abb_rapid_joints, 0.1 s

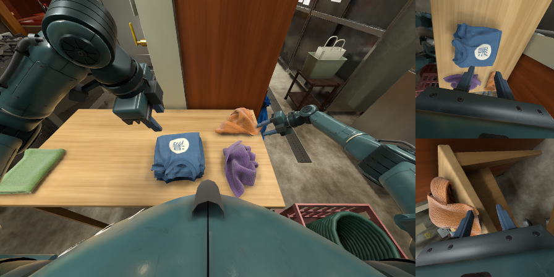R joints 58 40 -65 46 117 -61 -171, 610 -279 793, 28 66 -70, -29 -64 -71, 51. L joints 77 38 -51 129 80 -113 -8, 385 131 1062, 34 -9 -94, 94 3 34, 45. Torso joints 373. Base. Head 0 49. Camera 107 1 1299, 66 0 -75, 0 -100 0
T_ROB_R: MoveAbsJ [57.5,40.1,-65.4,46.5,117.5,-61.0,-171.2], vmax, fine, tool0;
T_ROB_R: g_MoveTo 51.0;
T_ROB_L: MoveAbsJ [76.9,37.9,-51.4,129.4,80.0,-113.4,-8.1], vmax, fine, tool0;
T_ROB_L: g_MoveTo 45.3;
Set_torso [373.4];
Set_base [0.0,0.0,0.0];
Set_head [0.1,48.8];

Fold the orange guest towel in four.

T_ROB_R: MoveAbsJ [57.9,40.2,-65.5,45.8,117.2,-61.7,-171.3], vmax, fine, tool0;
T_ROB_R: g_MoveTo 44.2;
T_ROB_L: MoveAbsJ [77.0,37.9,-51.5,129.3,80.0,-113.4,-8.1], vmax, fine, tool0;
Set_base [0.0,-0.2,0.0];
